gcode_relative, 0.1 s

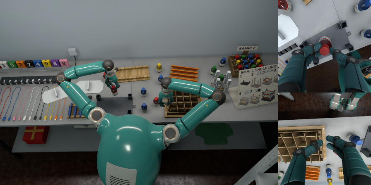R 343 -142 153, -1 -1 -100, -27 96 -1, 8, tips 0 -13 145, 12 11 146, -12 12 146. L 375 237 185, 1 0 -100, -26 -97 -1, 17, tips 0 19 145, 12 -16 147, -12 -15 147. Base. Camera -517 -272 1551, 54 19 -82, 27 -96 -5

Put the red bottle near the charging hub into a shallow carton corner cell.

T2 G91 G1 X0.0 Y0.0 Z0.0 A0.0 B0.0 C0.0 S2.4
M100 (base) -0.5 -16.7 0.0
